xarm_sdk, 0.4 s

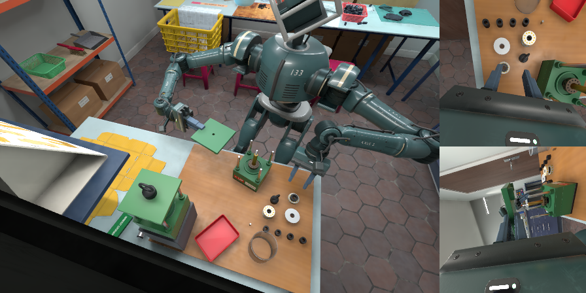R 477 -121 248, -4 100 -1, 0 -1 -100, 9. L 402 268 159, 40 4 -92, 8 -100 -1, 43. Base. Camera 823 243 816, -46 -37 -81, -61 79 -1
right.set_servo_cartesian([477.4, -120.7, 248.2, -90.4, -0.2, 2.2])
right.set_gripper_position(71)
left.set_servo_cartesian([402.2, 267.8, 158.9, -179.6, -23.8, 4.7])
left.set_gripper_position(335)
base.move(0.0, 0.0, 0.0)

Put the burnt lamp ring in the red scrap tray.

right.set_servo_cartesian([477.4, -120.8, 248.3, -90.2, -0.1, 2.2])
right.set_gripper_position(0)
left.set_servo_cartesian([408.3, 187.3, 225.6, -179.6, -23.7, -6.1])
left.set_gripper_position(447)
base.move(-0.1, 0.1, 0.0)
